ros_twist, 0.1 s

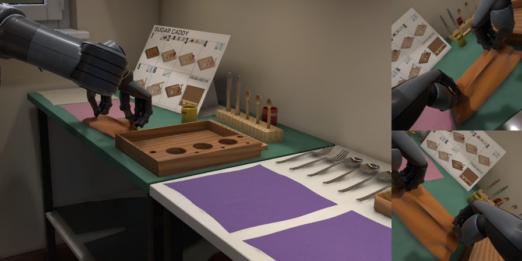R 486 -83 848, -6 -2 -100, 95 32 -6, 0, tips 19 49 118, 25 61 124, 6 54 123, -13 53 121. L 441 88 839, -11 1 -99, -99 4 11, 0, tips 17 -52 121, 25 -64 123, 6 -51 123, -13 -56 121. Base. Camera -118 -1432 1264, 50 82 -29, 86 -51 2

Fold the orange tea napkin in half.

right_twist: {linear: {x: 0.047, y: 0.008, z: -0.029}, angular: {x: 0.06, y: -0.13, z: 0.04}}
right_gripper: {position: 0.000}
right_thumb: {thumb_x: 0.000, thumb_y: 0.000, thumb_z: 0.000}
right_index: {index_x: 0.000, index_y: 0.000, index_z: 0.000}
right_middle: {middle_x: 0.000, middle_y: 0.000, middle_z: 0.000}
right_ring: {ring_x: 0.000, ring_y: 0.000, ring_z: 0.000}
left_twist: {linear: {x: 0.026, y: 0.003, z: -0.010}, angular: {x: -0.03, y: -0.21, z: -0.01}}
left_gripper: {position: 0.000}
left_thumb: {thumb_x: 0.000, thumb_y: 0.000, thumb_z: 0.000}
left_index: {index_x: 0.000, index_y: 0.000, index_z: 0.000}
left_middle: {middle_x: 0.000, middle_y: 0.000, middle_z: 0.000}
left_ring: {ring_x: 0.000, ring_y: 0.000, ring_z: 0.000}
cmd_vel: {linear: {x: 0.000, y: 0.000}, angular: {z: 0.00}}
